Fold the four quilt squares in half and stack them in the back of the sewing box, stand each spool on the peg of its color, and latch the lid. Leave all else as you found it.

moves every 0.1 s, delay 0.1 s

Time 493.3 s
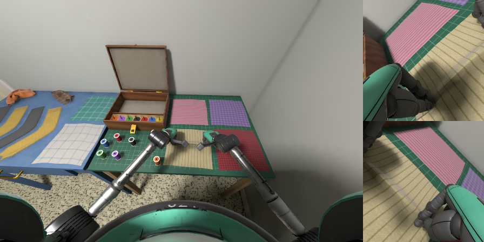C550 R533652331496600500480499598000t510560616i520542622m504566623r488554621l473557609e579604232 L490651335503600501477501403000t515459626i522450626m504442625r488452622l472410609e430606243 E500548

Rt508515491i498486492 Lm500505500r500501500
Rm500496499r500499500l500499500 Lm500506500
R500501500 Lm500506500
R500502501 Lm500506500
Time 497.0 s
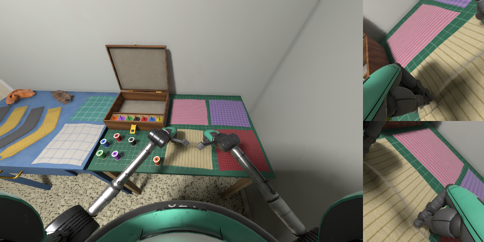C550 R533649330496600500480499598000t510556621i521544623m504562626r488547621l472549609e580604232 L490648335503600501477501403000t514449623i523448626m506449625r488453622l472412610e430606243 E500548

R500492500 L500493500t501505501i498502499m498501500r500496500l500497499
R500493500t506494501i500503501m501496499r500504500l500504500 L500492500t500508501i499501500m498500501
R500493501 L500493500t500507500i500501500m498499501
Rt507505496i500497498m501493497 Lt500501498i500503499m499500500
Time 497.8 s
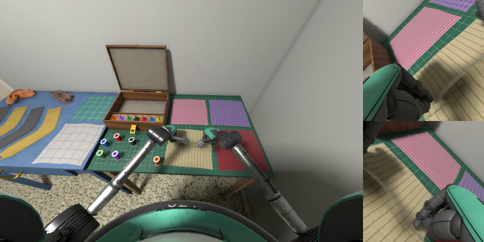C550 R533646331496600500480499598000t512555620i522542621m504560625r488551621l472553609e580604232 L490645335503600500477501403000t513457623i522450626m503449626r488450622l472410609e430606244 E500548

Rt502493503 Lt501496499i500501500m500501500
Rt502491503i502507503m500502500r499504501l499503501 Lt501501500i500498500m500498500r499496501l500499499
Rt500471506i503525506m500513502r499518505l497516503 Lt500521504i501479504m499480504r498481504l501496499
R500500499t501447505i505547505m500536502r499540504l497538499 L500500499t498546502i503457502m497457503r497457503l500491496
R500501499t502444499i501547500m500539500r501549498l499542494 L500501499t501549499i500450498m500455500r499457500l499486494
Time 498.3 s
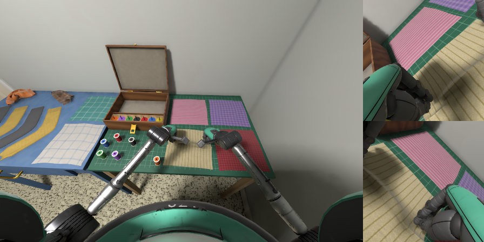C550 R534646331496600500480499598000t511544624i524553626m503564626r487557623l471558611e580604232 L490645335503600500477501403001t513461624i523446627m503444627r487444623l472410609e430606244 E500548

R500501498i498530496l503531491 Lt502536496m502470497r499468497l500491495
R500501498t502482496i496519495m501515497l502514494 L500501499i497482495m503483496r501484497l501494497
R500501498r500506498l502508496 L500501499r502490498l501498499
R500501498499501500500 L500502499i499494498l501500500
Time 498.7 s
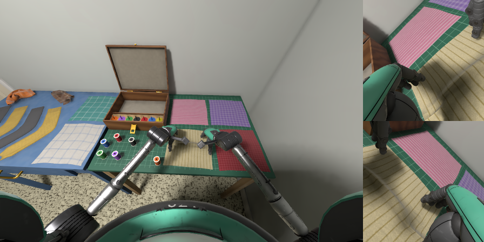C550 R534646330496600500480499598096t514488623i522599626m504605626r488605622l471602604e580604231 L490646334503600500477501403096t515511623i522399626m503396626r486397623l472396602e430606243 E500548

R500501498r500501500 L500502499l501500500
R500501498t501500500i499504498 L500501499l500499500
R500502498 L500501499
R500502498 L500501499
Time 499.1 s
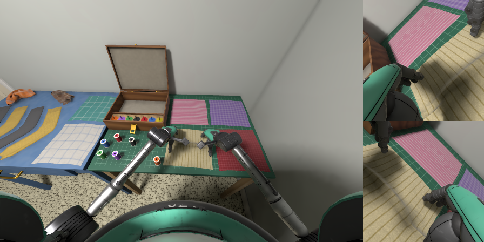C550 R534647329496600499481500598096t514487623i521602625m504607626r487607621l472603603e580604231 L490646334503600500477501403096t515512623i521397625m504394626r487393622l472396602e430606243 E500548

R500502497 L500501499499500499500
L500501499
R500500499499500500500
R500500499 L500501499
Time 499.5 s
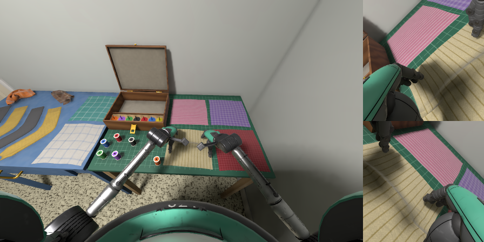C550 R534648328496600499481500598096t515488623i521602626m504607626r487607621l472603603e580604230 L490647334504600500477500403096t515512623i521397625m504394626r487393622l472397603e430606243 E500548

hold
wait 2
R500500500
R500502500 L500501500
R500504500 L499503500
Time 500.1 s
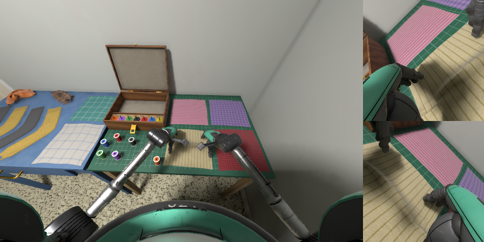C550 R534648328496600498481501598096t515487623i521602626m504607626r487607621l472603603e580604230 L490647333504600500477500403096t515512623i521396625m504394626r487393622l472397603e430606242 E500548

R500504499 L500504500
R500504500 L500504501
R500504500 L500504500
R499503500501500500500 L500504500501499501500
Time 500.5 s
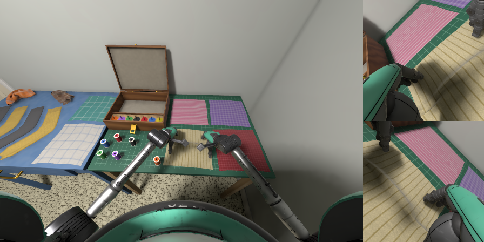C550 R534650328496600498481501598096t515487623i521602626m504607626r488607621l472603603e580604230 L490649334504600500477500403096t515512623i521396625m504394626r487393622l472397603e430606242 E500548

R500504500 L500504500
R500504500 L500504500500500500500
hold
hold
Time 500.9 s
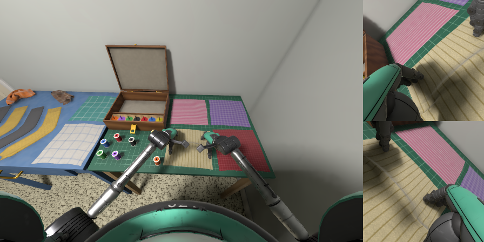C550 R533652328496600499481500598096t515487623i521602626m504607626r488607621l472603603e580604229 L490651334503600500477501403096t515512623i521396625m504394626r487393622l472397603e430606242 E500548

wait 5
R500500500
R500501500 L500501500
R500503500 L500503500
R500504500 L500504500
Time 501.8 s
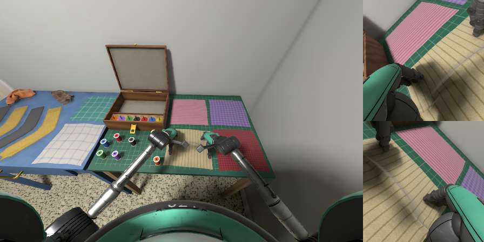C550 R533652328496600499481500598096t515487623i521602626m504607626r488607621l472603603e580604229 L490651334503600500477501403096t515512623i521396625m504394626r487393622l472397603e430606242 E500548

R500504499m500500499 L500504499
R500504499 L500504499
R500504500m500499500 L500504500m501500500
hold
